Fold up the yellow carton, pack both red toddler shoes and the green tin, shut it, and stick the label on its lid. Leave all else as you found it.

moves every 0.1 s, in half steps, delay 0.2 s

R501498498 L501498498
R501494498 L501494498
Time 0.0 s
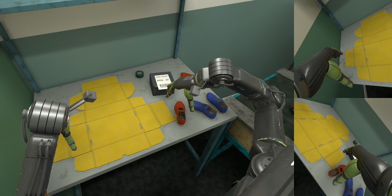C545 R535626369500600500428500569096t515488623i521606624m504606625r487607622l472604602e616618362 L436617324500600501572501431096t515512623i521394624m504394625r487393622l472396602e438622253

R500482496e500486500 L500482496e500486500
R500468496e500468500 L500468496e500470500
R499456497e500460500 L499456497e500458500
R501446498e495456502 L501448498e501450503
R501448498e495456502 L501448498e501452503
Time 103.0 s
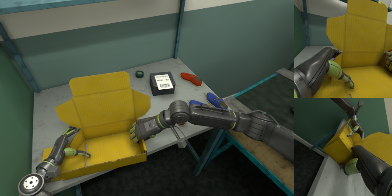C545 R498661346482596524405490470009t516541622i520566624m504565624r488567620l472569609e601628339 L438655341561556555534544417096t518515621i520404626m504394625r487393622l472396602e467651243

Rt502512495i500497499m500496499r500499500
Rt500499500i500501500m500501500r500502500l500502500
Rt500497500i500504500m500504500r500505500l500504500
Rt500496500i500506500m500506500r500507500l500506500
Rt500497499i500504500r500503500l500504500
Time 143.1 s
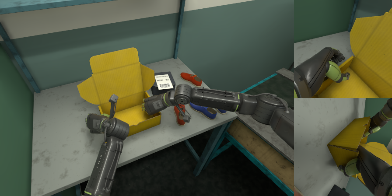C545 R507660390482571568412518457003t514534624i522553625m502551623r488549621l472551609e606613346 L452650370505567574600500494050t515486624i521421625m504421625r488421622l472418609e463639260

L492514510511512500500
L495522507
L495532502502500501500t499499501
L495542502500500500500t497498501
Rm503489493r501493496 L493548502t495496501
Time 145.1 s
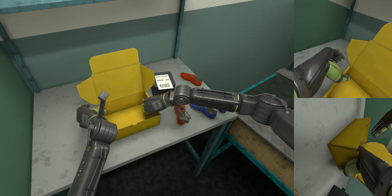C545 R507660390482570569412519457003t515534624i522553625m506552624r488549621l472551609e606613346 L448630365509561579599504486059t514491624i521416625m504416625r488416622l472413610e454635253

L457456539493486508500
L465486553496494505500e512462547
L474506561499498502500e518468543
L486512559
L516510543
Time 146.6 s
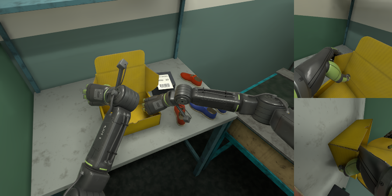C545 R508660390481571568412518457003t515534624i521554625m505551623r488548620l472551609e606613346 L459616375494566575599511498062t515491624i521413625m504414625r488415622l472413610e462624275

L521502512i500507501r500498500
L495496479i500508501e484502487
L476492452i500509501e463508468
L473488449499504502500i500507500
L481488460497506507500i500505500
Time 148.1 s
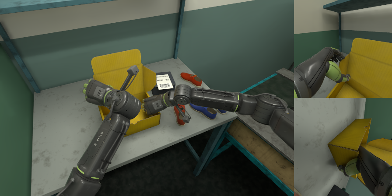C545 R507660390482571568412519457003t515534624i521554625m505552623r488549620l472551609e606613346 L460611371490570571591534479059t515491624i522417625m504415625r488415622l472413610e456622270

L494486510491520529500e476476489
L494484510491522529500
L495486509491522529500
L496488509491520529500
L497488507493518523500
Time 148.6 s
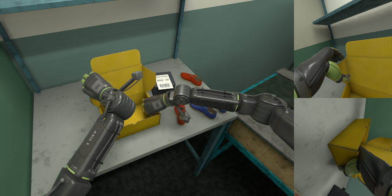C545 R507660390482571569412519457003t515534624i521554625m505552623r488549620l472551609e606613346 L458608373484572567574554460060t515491624i521416625m503415625r488415622l472413610e451617268

Rt503537481r501494497 L498488506495516519500
L498490506495514519500
L499490508495512519500
L499490508495512518500
L499490508495512518500
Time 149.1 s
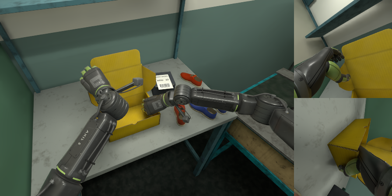C545 R507660390482571569412519457003t515534624i521554625m505552623r488549621l472551609e606613346 L457605376478572566554565446060t515491624i521416625m503415625r488415622l472413610e447613265

L499490508495512518500
L500488511497512518500e492480499
L502488516497514518500
L505486521498512516500
L513482533501508513500
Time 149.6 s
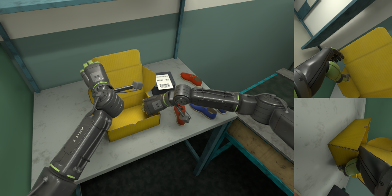C545 R507660390482571569412519457003t515534624i521554625m505552623r488549621l472551609e606613346 L456603379473571566535570438060t515491624i521416625m503415625r488415622l472413610e445608265

L522476547507504509500
L534470567512502507500
L537468576515500506500
L526478549
L511492515504500501500
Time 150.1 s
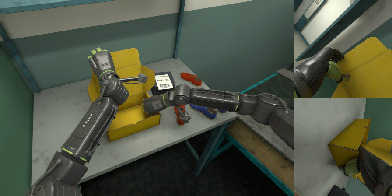C545 R507660390482571569412519457003t515534624i521554625m505552623r488549621l472551609e606613346 L462597392470564571524577441060t515491624i521416625m503415625r488415622l472413610e451605273

hold
hold
Rt502528488i498484492m500493496r501495497 L503518508513500505500
Rt500510497i499494498m500498499r500498499 L508534518524500511500e521544502
Rt500499500i501501500m500501500r500501500l500501500 L504536517527500513500e523548500
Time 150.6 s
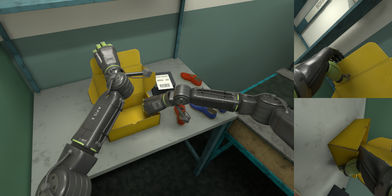C545 R507660390482571569412519457003t515534624i521554625m505552623r487549621l472551609e606613346 L464595397469560573523580444060t515491624i521416625m503416625r488415622l472413610e456605278

Rt500497500i503503500m500503500r500503500l500504500 L499524515530500512500e526546499
Rt500496500i501505500m500505500r500505500l500506500 L496524511530500512500e529542503
Rt500485500i501516500m500516501r499524501l499521500 L496528509527500513500t501501500
Rt500472499i501531499m500527502r499528501l500529500 L499534504518500509500i500503501l500501500
Rt501471498i501525499m499522501r501523501l500526500 L501542496504500501500
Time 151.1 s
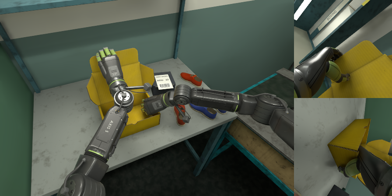C545 R507660389482571569412519457012t515530624i521558625m505556623r487553621l472556609e606613346 L464601401463536586513593467059t514489624i521413625m503416625r487414622l472411609e462616279

Rt500477498i500514500m499516501r501513500l500515499 L507550481486500492500t501504500i501507501m501500500r500504500
Ri500506500m499507500r501508500l501506499 L513556466471498487500t500502500i501510501r500507500l501506501
Rt500503501i500504501 L518552460465498484500t500501500i500511500m501501500r500507500l501506501
Rt500508502i500503501 L518550458463500484500t500499500i500509500r500505500
Rt500509502l500501500 L516552463462500483500t500499500r500504500l500503501e474490484
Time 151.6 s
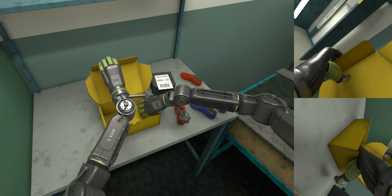C545 R507660390482570569411519458071t515497623i521582625m504583625r487583622l472586609e606613346 L466611397464543583516590460062t515492624i522414626m504414626r487414621l473412609e462622276

Rt500506501 L513542473465500484500m500502500l500499500e479482492
Rt500505500i501502500 L504490491r501500500e487472506
Rt500502500i501499500m500499500r500494500l500494500 L497440507496500499500r500498500e494462517
Rt500509500i501495500m500497500r500493500l500493500 L496446509r500497500
Rt500514499i500492499m500495499 L499478504i499500500m500499500
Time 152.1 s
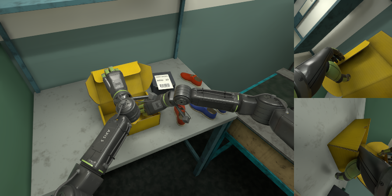C545 R507660389482570569411519457060t515508625i520582626m504584625r488584622l472587609e606613346 L469616390470565570525576440058t515491624i521420626m504416625r488418621l473414609e457619273

Rt500508500i500494500m500497500 Li499499499
Rt500506499i500493499m500494499r500493500l500494500 Li499498499
Rt500490500i501509500m500504500r500507500l500507500 Li500498500
R504506500t500488500 L501498498
R508488490t500487500 L502472494i500499500
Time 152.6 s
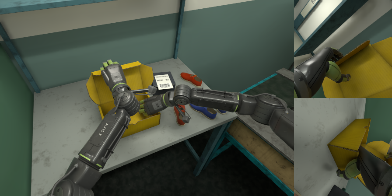C545 R507660390482571569411519457042t515518624i520574625m504578625r488575622l472577609e606613346 L468611391470565570525576440059t515491624i521418625m504416625r487415621l473414609e456615275

R514466480502502501500t500492500i500506501 L504438489
R515446473t500498500i500502500 L502434462498500499500i500499500
R514438469t500503500 L499456431493500497500
R516436463i500499500 L493478414491500495500e455488455
R517438457500502500500t500504500 L489490412490498494500
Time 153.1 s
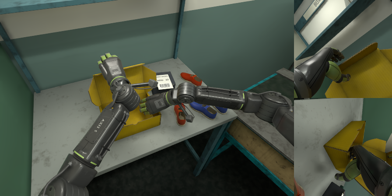C545 R510652386483570569411519459065t515505624i521585625m504584625r488585622l472587609e609611347 L469601386470566569526575439060t515491624i521416625m504415625r487415621l473414609e454611274

R520442459 L482508424489490489500
R523448464497506501500 L474522441487482484500
R529460475490514503500 L469534454486476482500
R533470487483522506500 L467536464488474480500
R534476494479528509500 L465540467488474480500
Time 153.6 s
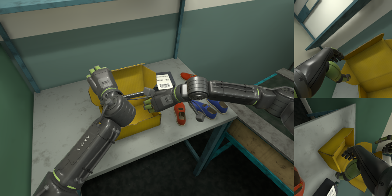C545 R515637375485571569409517462060t515509624i521584626m504584625r488585622l472587609e615606348 L463603366472576559539565435060t515491624i521416625m504415625r487415621l473414609e445611263

R535480498479528509500 L465538467488472482500e500504496
R537480499479528509500 L466538465486472482500
R537480499479528509500 L464536467488472480500
R534482500479528509500 L464538467488472480500
R534482500479530509500 L465538467488474482500
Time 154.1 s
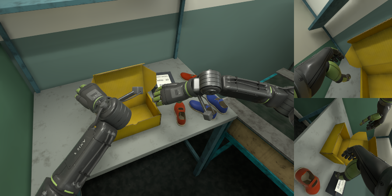C545 R525632374494582557401504484060t515509624i521584626m504584625r488585622l472587609e622605347 L454614356474587542565548441060t515491624i521416625m504415625r487415621l473414609e444613261

R534482500480528507500 L479526477492482488500
R536480501480528507500 L491506490
R536480501479528509500 L499498497498498499500
R537480499481528510500
R537482499482528508500e526488493
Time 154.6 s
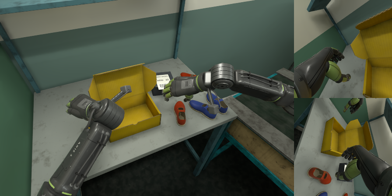C545 R534627374500591541401495512060t515509624i521584626m504584625r488585622l472587609e629604345 L447622351478592532579536450060t515491624i521416625m504415625r487415621l473414609e445616259

R536482501480528507500e524486494
R536480501479528509500
R534482500479528509500
R524488499487520506500
hold
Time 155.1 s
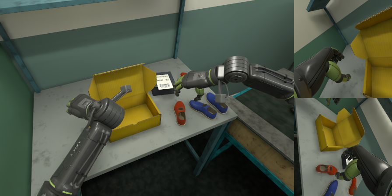C545 R544623374500597523409491539060t515509624i521584626m504584625r488585622l472587609e636601343 L448622351478592531579536450060t515491624i521416625m504415625r487415621l473414609e445616260

hold
hold
hold
hold
R499496497
hold
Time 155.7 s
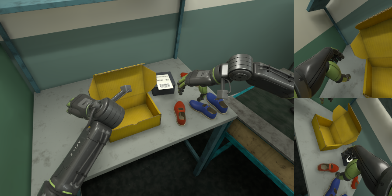C545 R546622374500598520411491545060t515509624i521584626m504584625r488585622l472587609e638601342 L448622351478592531579536450060t515491624i521416625m504415625r487415621l473414609e445616260

hold
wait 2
L500498496 B501499501
L500498494 B502498501
L503498493500502500500 B504497502
L503498493 B505497502
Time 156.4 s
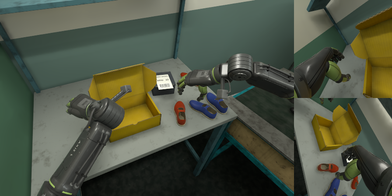C545 R546622374500598520411491545060t515509624i521584626m504584625r488585622l472587609e638600342 L447621351478592531579536450060t515491624i521416625m504415625r487415621l473414609e445616260

L501498492 B505496503
L502498488 B506495503
L506498485500502500500 B507494504
L505498487 B508494505
L503498486500502500500 B508493505
